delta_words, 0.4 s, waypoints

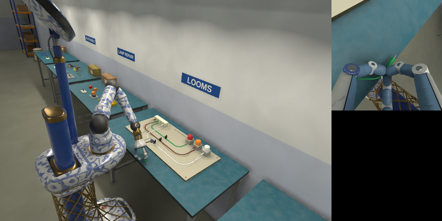R -96 993 1129, 31 80 -51, -52 -30 -80, 0, tips 0 -9 132, 6 3 131, -7 5 133. Base. Camera 1022, 3 46 89, 100 -6 0

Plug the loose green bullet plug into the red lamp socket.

R down 19 near 1 tipaway 0 open 4t500496500i504503501m497501499 B500500500
